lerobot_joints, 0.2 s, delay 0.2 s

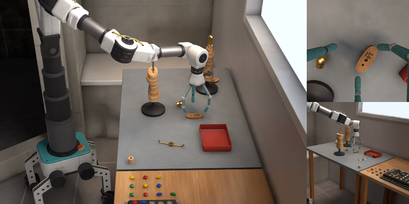R joints 52 54 -64 69 72 -77 122, 586 -525 43, 0 0 -100, -35 -94 0, 101, tips 0 -59 200, 49 28 200, -49 28 200. Torso joints 481. Base. Camera -367 -2156 1285, 34 77 -54, 91 -41 0
{"j1.pos": 52.0, "j2.pos": 53.8, "j3.pos": -63.6, "j4.pos": 68.5, "j5.pos": 71.7, "j6.pos": -77.1, "j7.pos": 122.0, "grip.pos": 58, "thumb_x.pos": 0.0, "thumb_y.pos": -58.8, "thumb_z.pos": 199.7, "index_x.pos": 48.5, "index_y.pos": 27.7, "index_z.pos": 199.8, "middle_x.pos": -48.5, "middle_y.pos": 27.9, "middle_z.pos": 200.1, "t1.pos": 481.0, "forward.pos": 0.0, "left.pos": 0.0, "turn_left.pos": 0.0}

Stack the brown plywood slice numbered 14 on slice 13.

{"j1.pos": 50.2, "j2.pos": 51.8, "j3.pos": -64.0, "j4.pos": 65.7, "j5.pos": 70.4, "j6.pos": -74.3, "j7.pos": 121.7, "grip.pos": 65, "thumb_x.pos": 0.0, "thumb_y.pos": -63.8, "thumb_z.pos": 199.7, "index_x.pos": 54.5, "index_y.pos": 31.7, "index_z.pos": 199.8, "middle_x.pos": -54.5, "middle_y.pos": 31.9, "middle_z.pos": 200.1, "t1.pos": 481.0, "forward.pos": 0.0, "left.pos": 0.0, "turn_left.pos": 0.0}
